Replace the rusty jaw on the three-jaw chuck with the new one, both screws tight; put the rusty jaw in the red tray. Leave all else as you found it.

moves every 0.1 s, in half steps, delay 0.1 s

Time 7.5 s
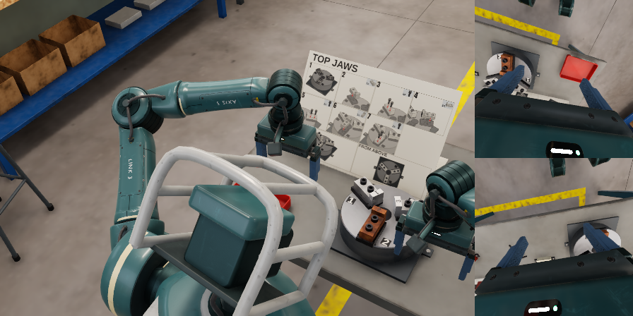C543 R574711395500600499415501553110e610668331 L511696448500600501415500552110e438655456

hold
L487506503
L465516508
L443528513
L426536517498500501500
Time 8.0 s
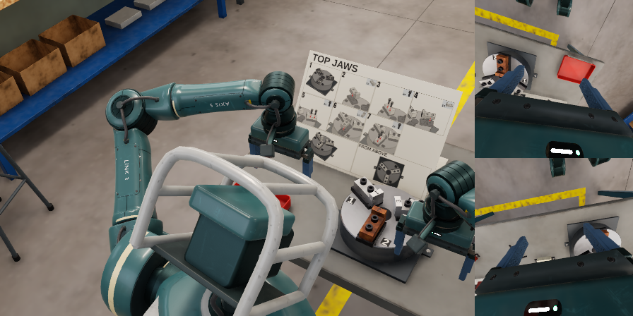C543 R574711395500600499415501553110e610668331 L504699450500600501415500552110e431658457

L414540519
L412540519e410536492
L414538519500500500500e413536484
L417538519e417542481
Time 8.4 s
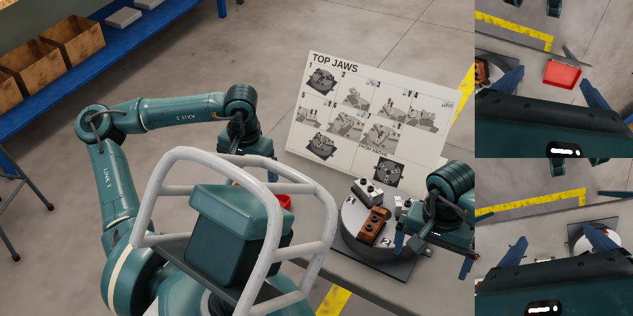C543 R574711395500600499415501553110e610668331 L485708454500600500415500552110e411666456

L414540522
L414540519
L414540519
L414540519
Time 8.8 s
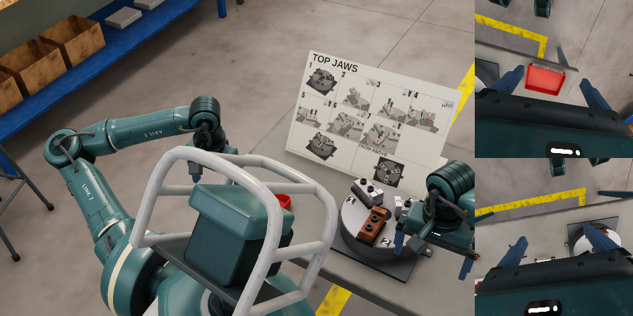C543 R574711395500600499415501553110e610668331 L466717459500600500415500552110e393678449

L419538518
L426534517
L442526515
L461518509
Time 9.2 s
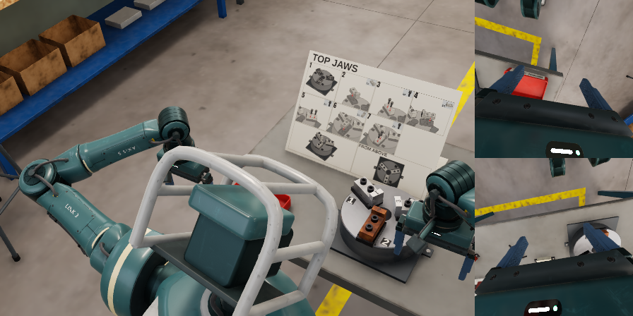C543 R574711395500600499415501553110e610668331 L450725462500600500415500552110e381688439

L478510505
hold
hold
hold
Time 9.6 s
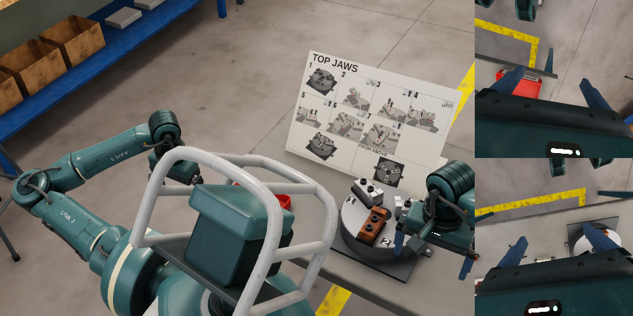C543 R574711395500600499415501553110e610668331 L447726463500600500415500552110e379689437

hold
B501501501
B505505505
B511512512
B518520519
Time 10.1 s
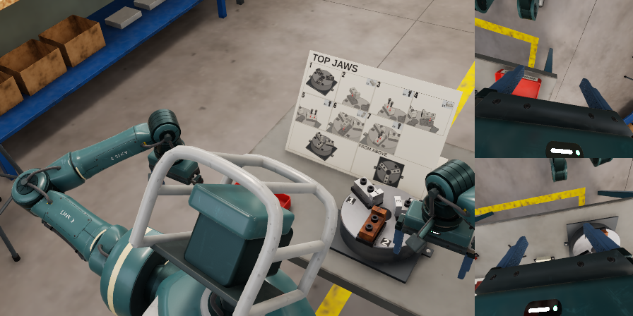C543 R573711397500600500414500552110e610668336 L446726464500600500414500551110e377689439

B524527524
B527531528
B527531529
B525529527
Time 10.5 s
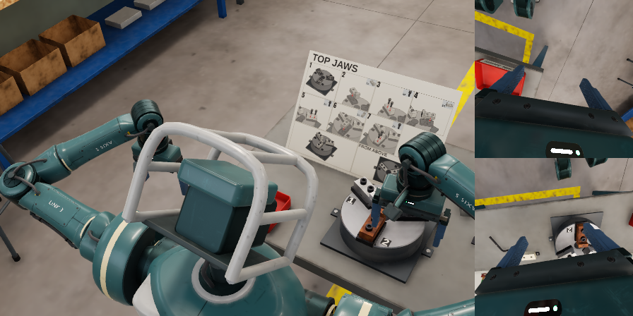C543 R564711420500600499411501545110e605668363 L432726477500600500410500545110e364689446

B521524523
B515517517
B508509508
hold
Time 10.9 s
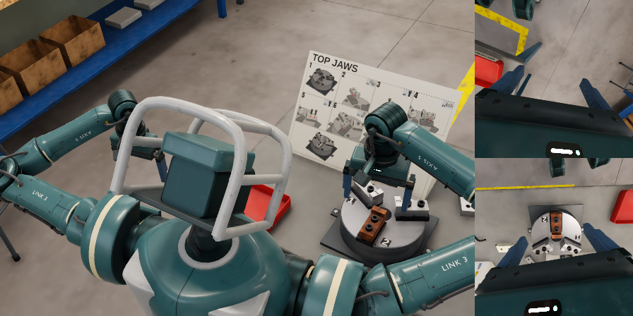C543 R555711437501600499408501539110e601668380 L420726486500600500408500539110e356689450

hold
hold
hold
hold
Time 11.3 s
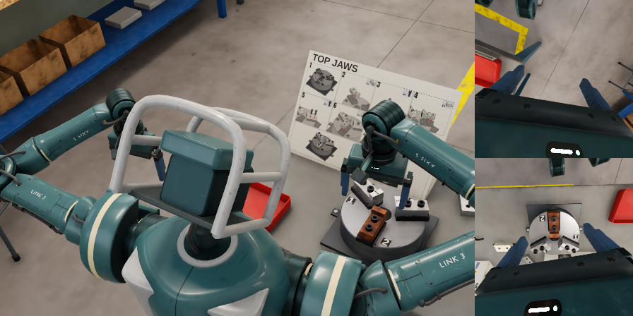C543 R555711437500600499408501539110e601668379 L420726486500600500408500539110e356689450

hold
R500502500500540500460
R498504501501580502460
R498504501501594502460e498490492
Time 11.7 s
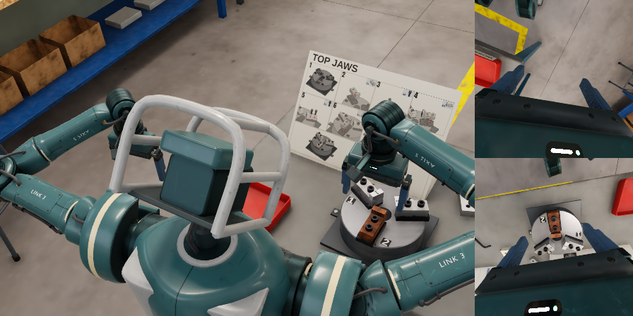C543 R555712437500600500424500565099e601668379 L420726486500600500408500539110e356689450

R500504500500596500460
R498506501500596500460
R498506501500598500460e497488495
R500504500500598500460
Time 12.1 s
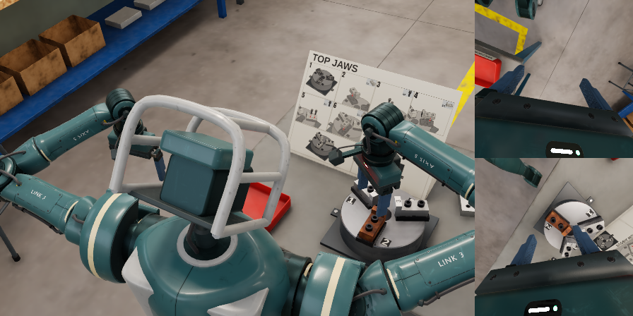C543 R555713437500600500488500599063e600665378 L420726486500600500408500539110e356689450

R498504501501596502460
R498506501501596502460e495486496
R501506502500598500460
R500504500500598500464
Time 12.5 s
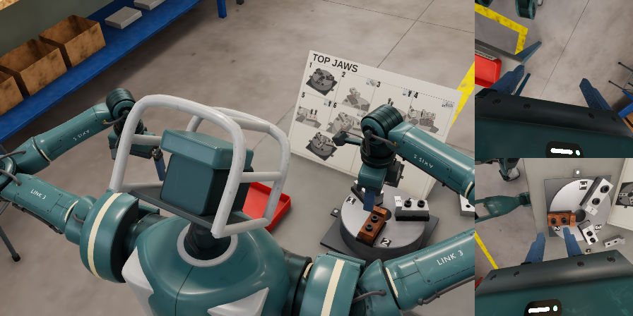C543 R555714437500600500558500581027e599663377 L420726486500600500408500539110e356689450

R498504501500598500500e493486497
R498506501500598500500
R498504501500598500500
R498504501501598502500e492484495
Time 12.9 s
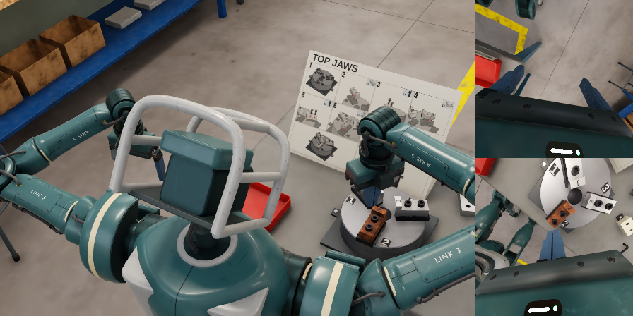C543 R555715437501600500598499519000e598660377 L420726486500600500408500539110e356689450

R500506500501596502500
R500506500500598500500
R500504500498598501500e492482498
R498504501501596502500
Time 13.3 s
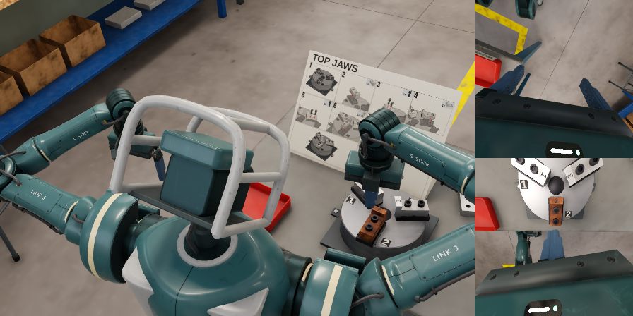C543 R554716437500600500585500447000e596656376 L420726486500600500408500539110e356689450

R498504501500598500500
R498506501500598500500
R499506503500596500500e498498501
R500506500500596500500
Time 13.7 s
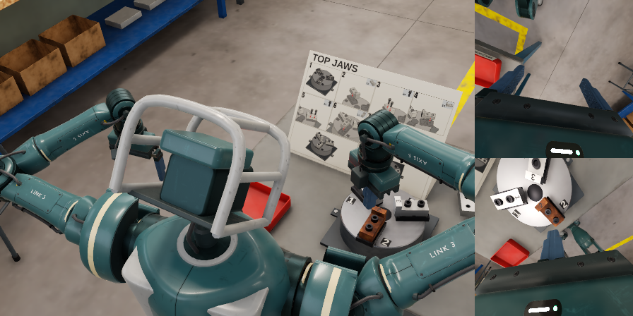C543 R554718438500600500527500404000e595654376 L420726486500600500408500539110e356689450

R500508500501592502500
R498514501501568502500
R500520500500540500500e508514509
R500516500498518501500
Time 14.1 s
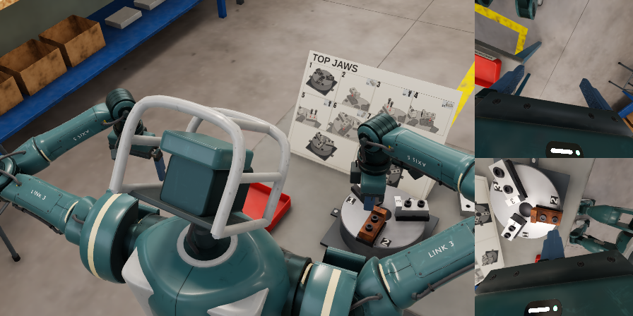C543 R554721438500600500475500403000e595655376 L420726486500600500408500539110e356689450

hold
R500500500500500500500
hold
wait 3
R502518499
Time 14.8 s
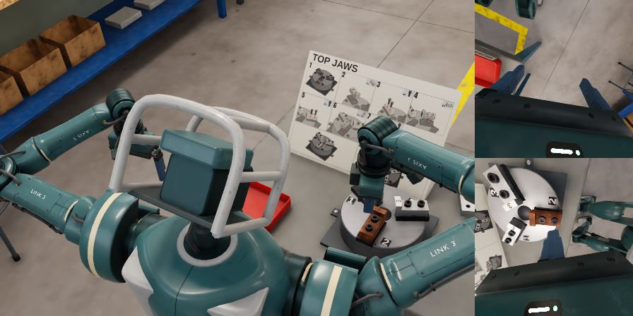C543 R554721438500600500473500404000e596656377 L420726486500600500408500539110e356689450

R505536497502500499500
R506544494
R506544494
R504536495
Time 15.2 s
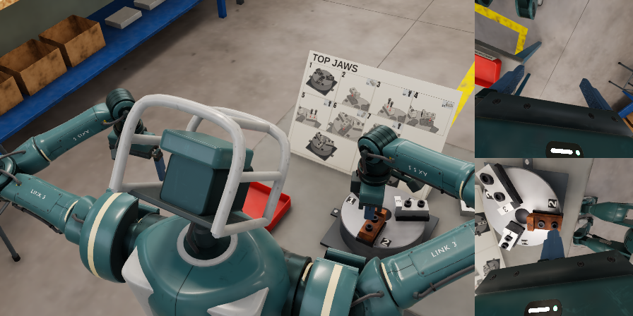C543 R555729437500600500473500404000e598659377 L420726486500600500408500539110e356689450

R502526499500498500500e508518505
R502526499499486498500e511528507
R500526500500466500500
R500524500500432500500
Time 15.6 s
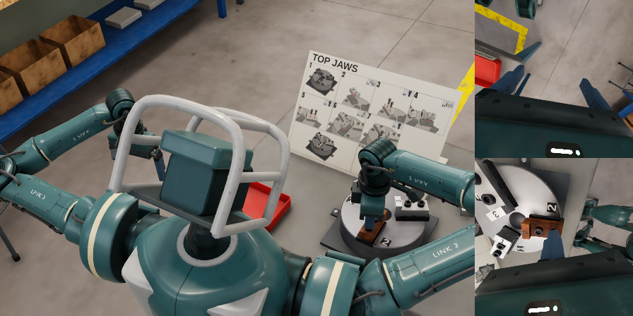C543 R555734437501600501481501402000e599664378 L420726485500600500408500539110e356689450

R500524500497402499500
R502524499497388499500e505514504
R502524499498386501500
R500524500500386500500
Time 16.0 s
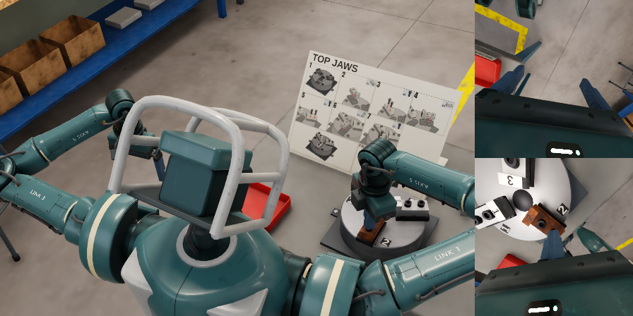C543 R555734437500600501551501414000e600666378 L420726485500600500408500539110e356689450

R500524500499386498500
R500524500499388498500e503514505
R500524500497386499500e505510501
R500524500498386501500e505516504
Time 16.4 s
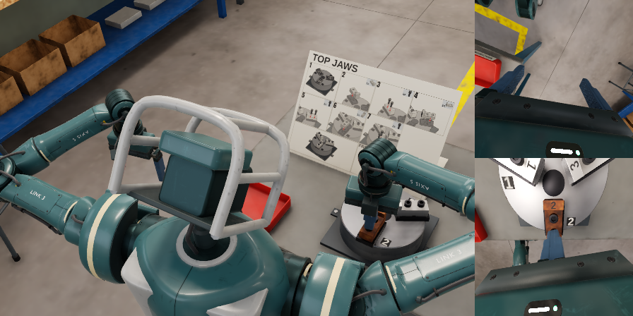C543 R555734437501600501598500482000e601668378 L420726485500600500408500539110e356689450

R500524500498386501500e507518503
R500524500498388501500e505518504
R500524500498386501500e505518504
R499524498500386500500e504516502
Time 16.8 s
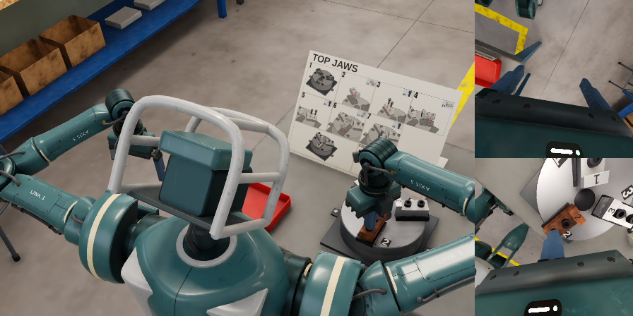C543 R555734437500600500577500563000e602670378 L420726485500600500408500539110e356689450

R499524498500388500500e504516502
R499524498498386501500e503516505
R499524498496386500500e504516507
R499524498497386499500e505516504
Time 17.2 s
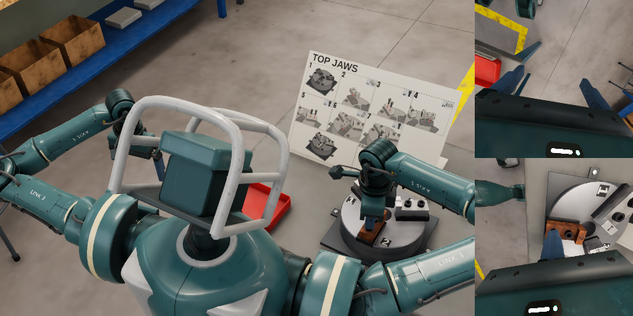C543 R555734437500600501503499600000e602672379 L420726485500600500408500539110e356689450

R499524498498384501500e501516506
R499524498497386499500e503514505
R499524498497386499500e503514505
R499524498497386499500e503514505
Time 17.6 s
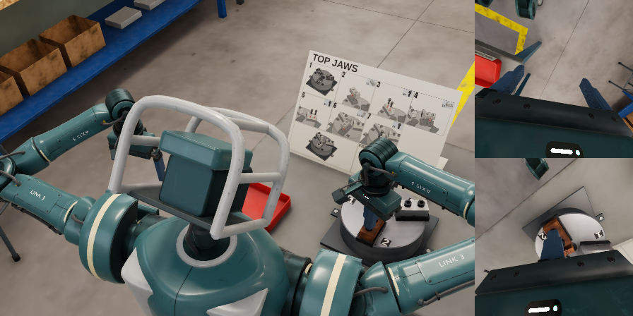C543 R555734437501600501426500567000e603674379 L420726485500600500408500539110e356689450

R499524498498386501500e502514503
R499524498497386499500e504514502
R499524498497394499500e504512502
R499524498498432501500
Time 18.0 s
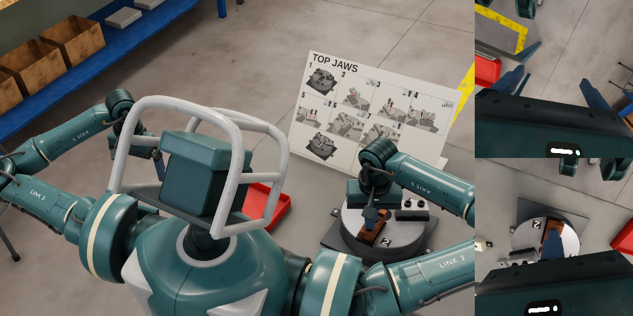C543 R555734437501600501401501489000e603675379 L420726485500600500408500539110e356689450

R499524498498476501500
hold
hold
R499508498
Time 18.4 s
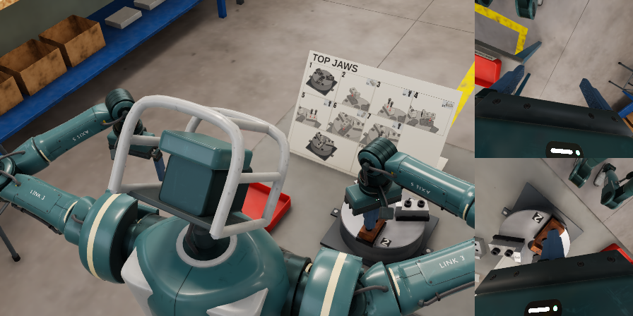C543 R555734437501600501405501469000e603675379 L420726485500600500408500539110e356689450

R499492498498508501500
R499490498498550501500
R499494498501594502500
R500500500501614502500e496488498
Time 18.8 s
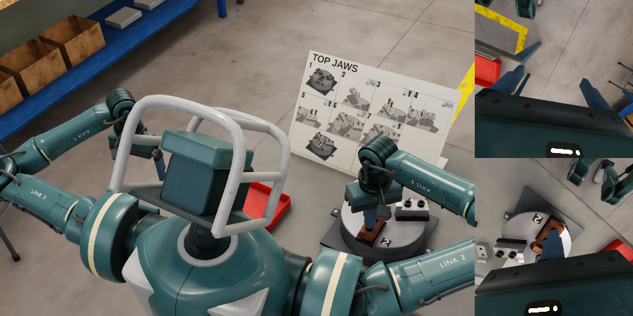C543 R555732436501600499400500495000e603675379 L420726486500600500408500539110e356689450

R500500500500618500500
R500500500500616500500
R500500500501618502500e498490497
R500500500501618502500
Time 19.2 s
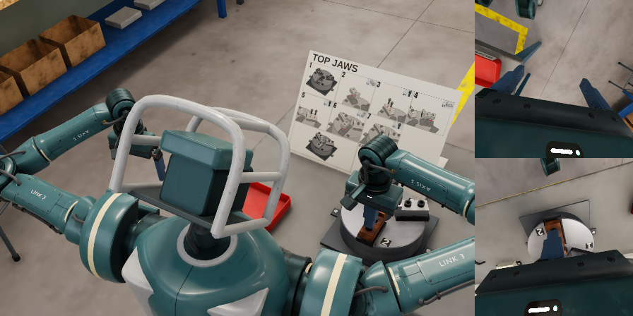C543 R555732436500600500434500575000e602672378 L420726486500600500408500539110e356689450

R500502500500616500500
R500502500498618501500e496488498
R500500500501620502500
R500500500500616500500
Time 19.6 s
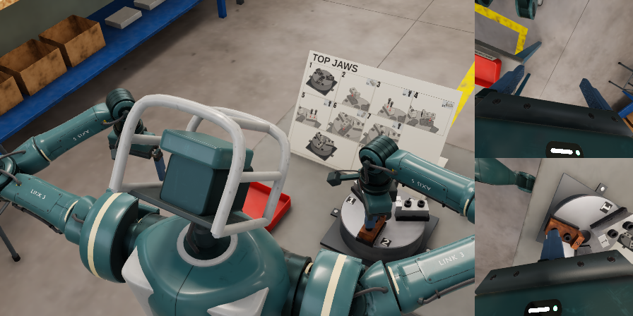C543 R555732436500600500517500599000e602670378 L420726486500600500408500539110e356690450

R500502500500618500500e497488499
R500502500500618500500
R500500500501616502500
R500502500501618502500e495488499
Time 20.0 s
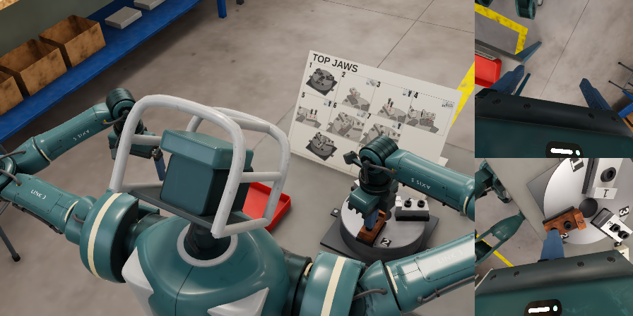C543 R555733436500600500588500548000e601668378 L420726486500600500408500539110e356689450

R500502500500616500500
R500500500500618500500
R500500500500618500500e495484499
R500502500500616500500
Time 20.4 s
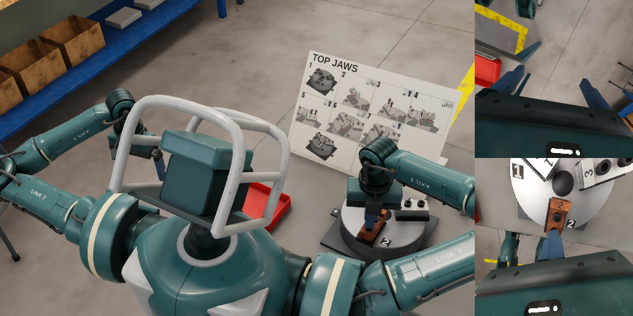C543 R555733436500600500592500461000e600665377 L420726486500600500408500539110e356689450

R500500500501616502500e493484500
R500500500501618502500
R500500500500618500500e499500503
R500502500498616501500
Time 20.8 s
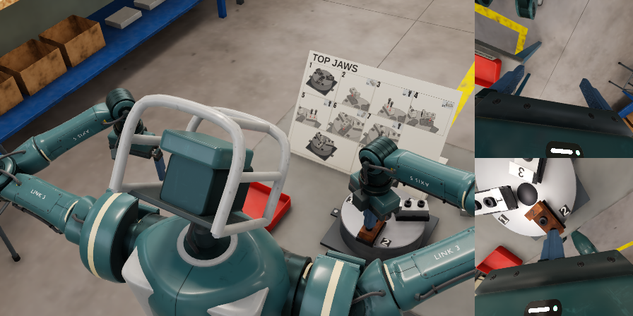C543 R555733436500600501527500404000e599663377 L420726486500600500408500539110e356689450

R501504502501606502500
R500512500500552500500
R501522497500488500500
R500520500500434500500
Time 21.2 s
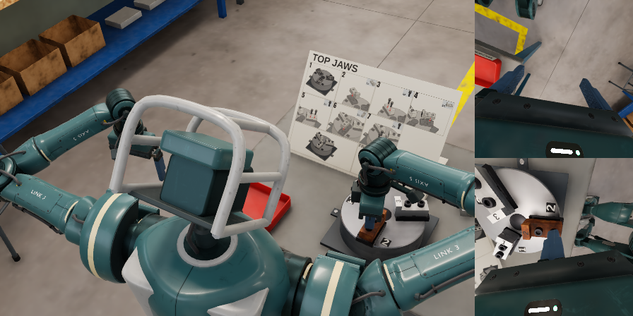C543 R555734436501600501473501404000e599663378 L420726486500600500408500539110e356689450

R500520500497400499500e506516506
R500520500497386499500e504514507
R500520500497382499500e508516502
R499520498498382501500e507520503
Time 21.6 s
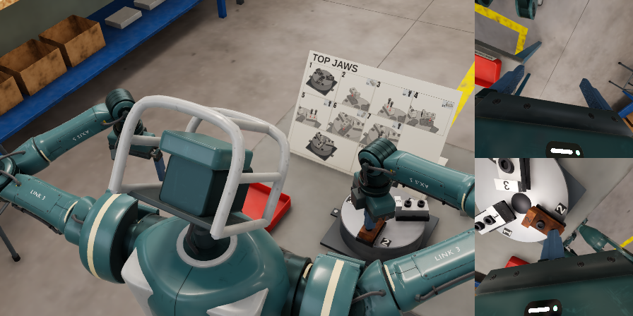C543 R555734436501600501544500410000e600666378 L420726485500600500408500539110e356689450

R499520498500382500500e505518501
R499520498500382500500e505520504
R499520498497384499500e507516503
R499520498497382499500e505516504
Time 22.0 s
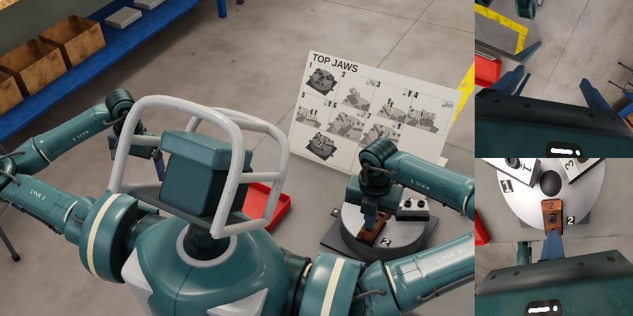C543 R555733437500600501597500477000e601668378 L420726485500600500408500539110e356689450

R499520498498382501500e505518504
R499520498498382501500e507518500
R498520497498382501500e505516501
R498520497498382501500e504516502
